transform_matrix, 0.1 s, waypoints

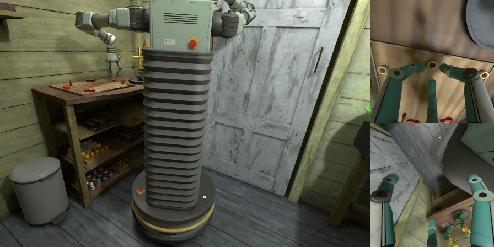R 238 -138 1171, 0 0 -100, 0 100 0, 142, tips 0 -82 147, 71 41 147, -71 41 147. L 433 547 868, 1 0 -100, 26 -96 0, 36, tips 0 26 146, 23 -13 146, -22 -13 146. Base. Camera -997 -95 1117, 92 5 -39, 8 -100 6
right matrix: -1.000 0.000 -0.002 0.238 0.000 1.000 0.000 -0.138 0.002 0.000 -1.000 1.171; gripper: 0.142; thumb: 0.000 -0.082 0.147; index: 0.071 0.041 0.147; middle: -0.071 0.041 0.147
left matrix: 0.965 0.263 0.008 0.433 0.263 -0.965 0.000 0.547 0.008 0.002 -1.000 0.868; gripper: 0.036; thumb: 0.000 0.026 0.146; index: 0.023 -0.013 0.146; middle: -0.022 -0.013 0.146
base: 0.000 0.000 0.000

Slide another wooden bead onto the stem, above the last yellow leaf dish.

right matrix: -1.000 0.000 -0.002 0.239 0.000 1.000 0.001 -0.138 0.002 0.001 -1.000 1.171
left matrix: 0.964 0.265 0.007 0.432 0.265 -0.964 0.000 0.546 0.006 0.002 -1.000 0.832; index: 0.022 -0.013 0.146
